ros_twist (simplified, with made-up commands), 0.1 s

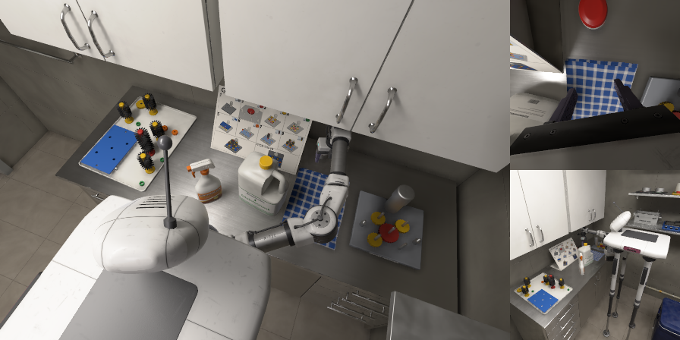R 795 -274 154, 5 0 -100, 33 -95 1, 68. Base. Camera 62 -207 1124, 51 16 -85, 35 -94 3

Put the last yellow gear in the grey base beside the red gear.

twist: {linear: {x: 0.000, y: 0.000, z: 0.000}, angular: {x: 0.00, y: 0.00, z: 0.00}}
gripper: {position: 0.068}
cmd_vel: {linear: {x: 0.000, y: 0.019}, angular: {z: 0.00}}
